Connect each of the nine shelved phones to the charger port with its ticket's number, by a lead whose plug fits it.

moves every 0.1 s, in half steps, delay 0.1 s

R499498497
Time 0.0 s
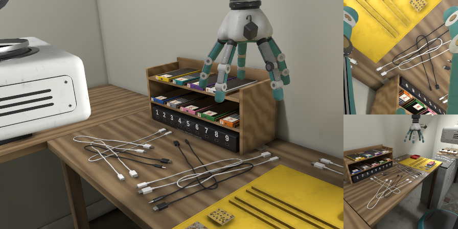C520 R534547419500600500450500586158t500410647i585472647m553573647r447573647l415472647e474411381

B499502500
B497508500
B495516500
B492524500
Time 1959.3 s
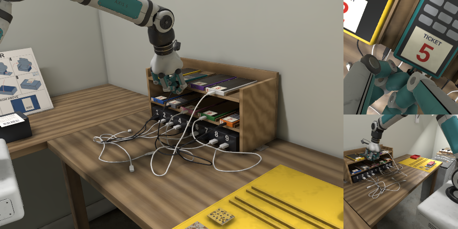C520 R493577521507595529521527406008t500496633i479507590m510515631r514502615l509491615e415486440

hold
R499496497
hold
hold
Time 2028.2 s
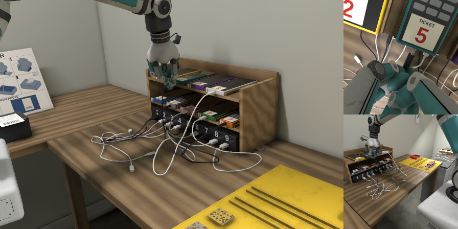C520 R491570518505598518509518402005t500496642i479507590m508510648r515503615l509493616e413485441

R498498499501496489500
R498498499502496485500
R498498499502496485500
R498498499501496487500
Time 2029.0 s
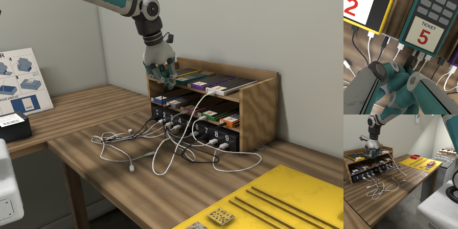C520 R491570518521596520517517403005t500496642i479507590m507510648r515503615l509493617e407481437

R500500500501496487500t500499500
R500500500503496486500t500498501
R501498498503496486500t500498500
R501498498502496485500
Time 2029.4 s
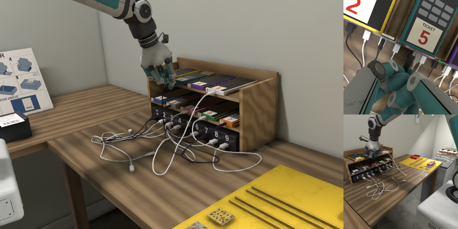C520 R491570519529593522521516404005t500495642i479507590m507510647r515503615l509493617e404480436

R500498500501496487500t500499500
Rt500502498
hold
R503496499501500498500
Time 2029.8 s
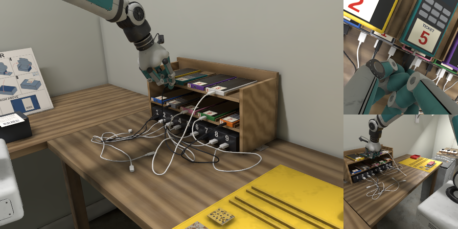C520 R491571519536591523525514404006t500495641i479507590m506510647r515503615l509493617e402479435

hold
hold
R500498500501500498500
R500498500500498496500
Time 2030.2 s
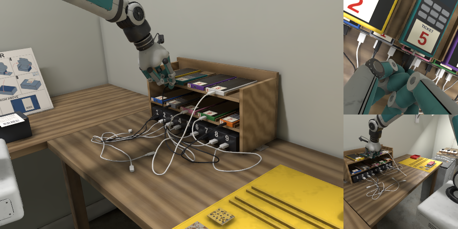C520 R491570519536590523525514404006t500495641i479507590m506510647r515503615l509493617e402479435

R501498498501498494500
R503498499501498494500
R503498499498498495500
R503496499498500495500
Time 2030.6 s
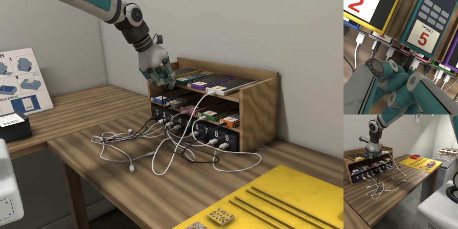C520 R491571519540589523527513405005t500495640i479507590m506510647r515503615l509493617e401479434

R503496499500500496500
R504498500500498496500
hold
R503498499501500498500
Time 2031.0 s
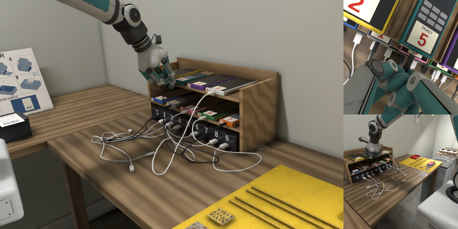C520 R491571519542588523528511405006t500495641i479507590m506510647r515503615l509493617e401479434

hold
hold
Rt500508496r496485485l507512483
Rt500513491
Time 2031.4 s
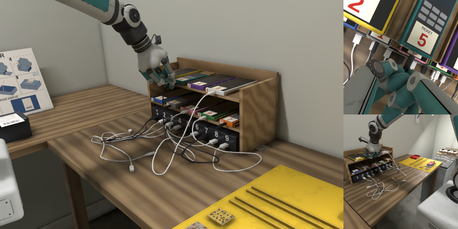C520 R491571519542588523528511405006t500495641i479507590m506510647r515503615l509493617e401478434

Rt500516487
Rt500514488
hold
Rt500510490
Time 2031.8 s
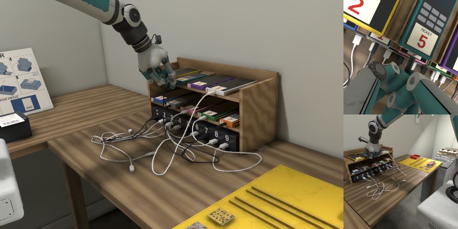C520 R492570519543587523528512405005t500501636i479507590m506514649r515502613l509494616e401478434

Rt500495505m497491497
Rt500494507m496486494
Rt500494507
Rt500493507
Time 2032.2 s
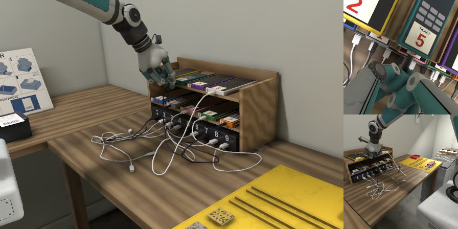C520 R492570519543587523528511405002t500500637i479507589m505510648r515502613l509494615e401478434

Rt500491507
Rt500490507
Rt500489508
Rt500488508
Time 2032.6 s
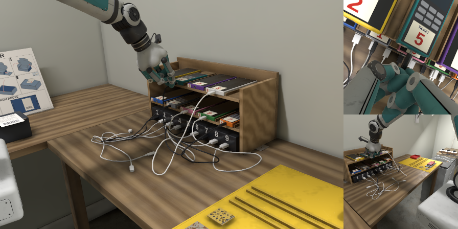C520 R491570518543587523528511405002t500497641i479507589m506508648r515502613l509494616e400478434

Rt500490507
hold
Rt500492506
hold
R503506504t500494505
Rt500486504m505504500
Rt500485500m507508501
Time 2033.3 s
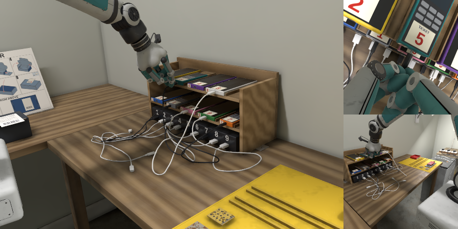C520 R491569518543587523528512405002t500497642i479507589m506507648r515502613l509494616e400478434

Rt500482503
Rt500482501m506508500
Rt500482500m506509499
Rt500481500m505509499
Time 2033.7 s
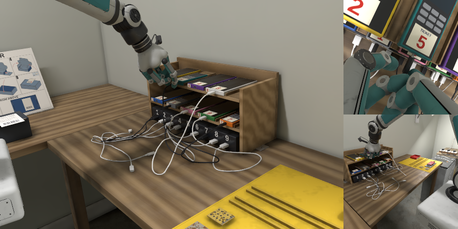C520 R492571519543588523528511405024t500475644i479507589m513516647r515502613l509494616e401479435

Rt500483500
Rm502503500
Rm500501500
Rt500498501
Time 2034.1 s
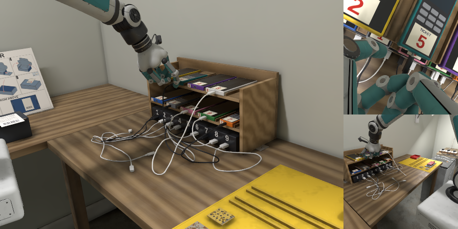C520 R492570519543587523528512405042t500457644i479507589m517523647r515502613l509494616e401479434

Rt500498501
Rt500498501
Rt500498501
Rt500510501m495493500
Rt500522501
Rt500522500
hold
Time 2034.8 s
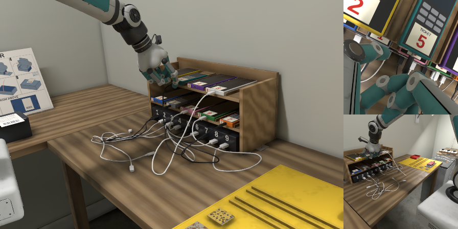C520 R492570519543587523528511405027t500471647i479507589m512517647r515502613l509494616e401479434

hold
hold
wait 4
R498498495501496498500
R496498491502492497500
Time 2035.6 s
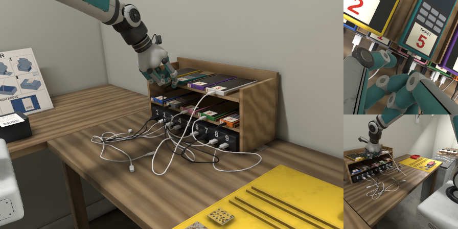C520 R492570519543587523528511405023t500477646i479507589m512516647r515502613l509494616e401478434

R495498488501492498500
R497498489501492498500
hold
hold
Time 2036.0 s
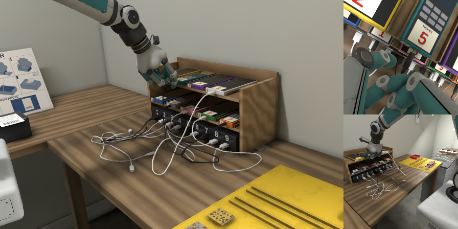C520 R491571518543587526534512407023t500477646i479507589m512516647r515502613l509494616e400478432

hold
Rt500510500m495493500
Rt500512500
hold
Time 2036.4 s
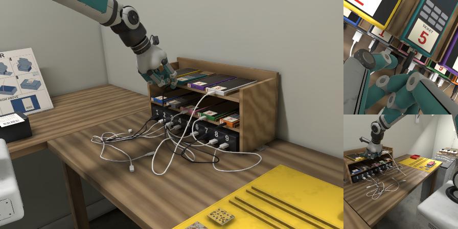C520 R491571518543586526534512407017t500482646i479507589m510514647r515502613l509494616e399478432

Rt500504500
hold
Rt500501500
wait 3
Rt500502500m499499500
hold
hold
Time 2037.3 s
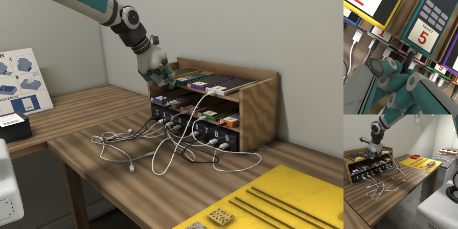C520 R491571518543586526534512407008t500490646i479507589m506509647r515502613l509494616e399478432

hold
Rt500502498
Rt500506494m499498499
Rt500504495m499497499
Rt500504494m499496498
Rt500505494m498495497
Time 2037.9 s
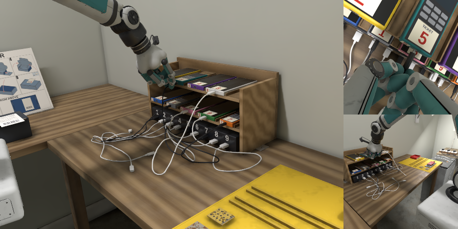C520 R491571518543586526534512407006t500493643i479507589m506509647r515502613l509494616e399478432

Rm498494496
Rt500506494m498493496
hold
Rt500508493m497492497
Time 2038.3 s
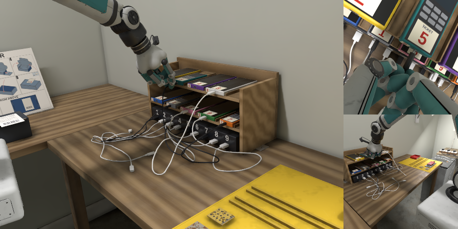C520 R491571518543586526534512407005t500494640i479507589m506509647r515502613l509494616e399478432

hold
R501496498
R502496501499500497500
hold
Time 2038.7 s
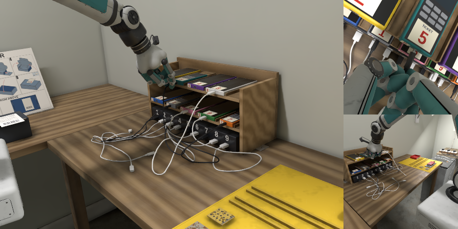C520 R491570518543586526534511407005t500495638i479507589m507510648r515502613l509494616e399478432

R502496501498500499500t500503500m498497497
R504496500497500498500t500506498m498496496
R503498502t500508497m497494495
R502498501499500497500t500508494m497491494
